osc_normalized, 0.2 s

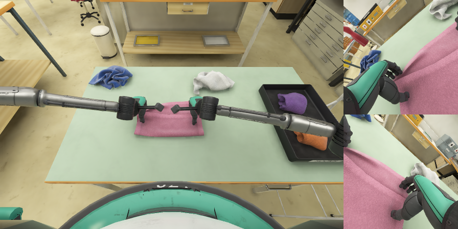R 451 -97 818, 0 0 -100, 100 3 0, 71, tips 14 3 124, 21 86 125, 4 90 125, -13 83 122, -28 84 109. L 452 130 818, 0 0 -100, -100 -4 0, 58, tips 15 -12 124, 21 -84 125, 4 -86 125, -13 -80 121, -27 -82 109. Base. Head 0 54. Camera 91 0 1372, 54 0 -84, 0 -100 0

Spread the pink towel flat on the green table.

[0.000, -0.001, 0.023, 0.000, 0.000, 0.000, 0.34, 0.012, 0.162, -0.025, -0.003, -0.084, -0.006, 0.000, -0.046, -0.003, 0.000, 0.000, 0.000, 0.000, 0.000, 0.000, 0.009, 0.002, 0.014, -0.002, 0.055, 0.000, -0.39, -0.001, 0.041, -0.003, 0.000, -0.035, 0.000, 0.000, -0.026, 0.000, 0.000, -0.049, 0.004, -0.003, -0.041, -0.002, 0.000, 0.000, 0.000, 0.000, 0.000]
